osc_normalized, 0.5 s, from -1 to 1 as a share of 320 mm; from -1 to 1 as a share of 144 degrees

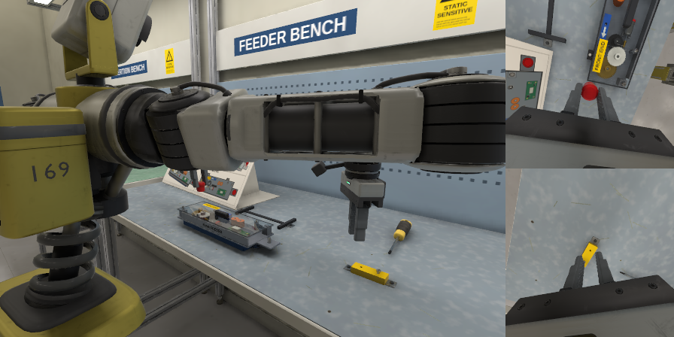R 362 -382 95, 0 1 -100, 83 55 1, 23. L 434 139 113, -3 -17 -99, -99 15 0, 28. Base. Camera -221 -506 343, 82 54 -20, 55 -83 0

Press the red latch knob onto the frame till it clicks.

[0.003, -0.130, -0.117, 0.001, 0.003, 0.016, 0.59, -0.127, -0.428, -0.001, 0.000, 0.000, 0.000, 0.67, 0.000, 0.000, 0.000]
